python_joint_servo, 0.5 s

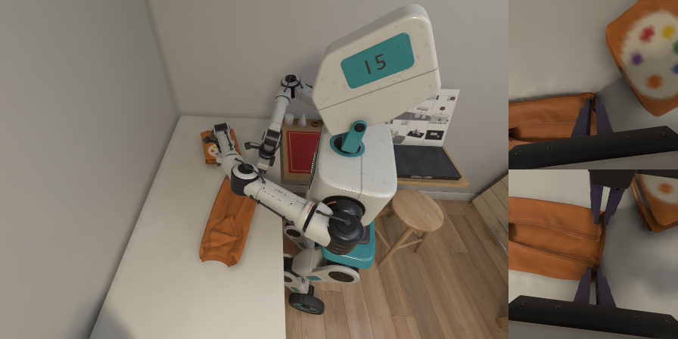R joints 92 38 -105 128 -109 74 90, 367 -98 797, 18 9 -98, 8 -99 -7, 11. L joints 89 -15 -104 43 103 -84 -118, 497 -87 797, -9 3 -100, 8 -100 -4, 11. Torso joints 287. Base. Camera 197 559 1675, 17 -62 -77, -96 -29 1
right.servo_j([1.599, 0.656, -1.830, 2.241, -1.901, 1.287, 1.565])
right.gripper.move(0.011)
left.servo_j([1.556, -0.257, -1.812, 0.757, 1.795, -1.473, -2.065])
left.gripper.move(0.011)
torso.move(0.287)
base.move(0.000, 0.000, 0.000)

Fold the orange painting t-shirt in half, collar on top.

right.servo_j([1.594, 0.635, -1.826, 2.230, -1.902, 1.291, 1.576])
right.gripper.move(0.008)
left.servo_j([1.555, -0.234, -1.812, 0.788, 1.791, -1.467, -2.057])
left.gripper.move(0.008)
